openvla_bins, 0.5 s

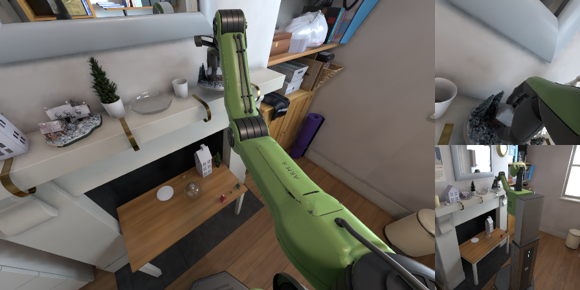R -20 -280 614, -8 57 82, -18 -81 55, 32, tips 15 28 124, 21 75 125, 4 76 125, -13 76 122. Base. Head -14 45. Camera 1057, 0 -71 -70

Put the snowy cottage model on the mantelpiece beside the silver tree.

104 127 152 122 123 119 47 128 128 128 128 128 128 128 128 128 128 128 128 128 128 128 128 128
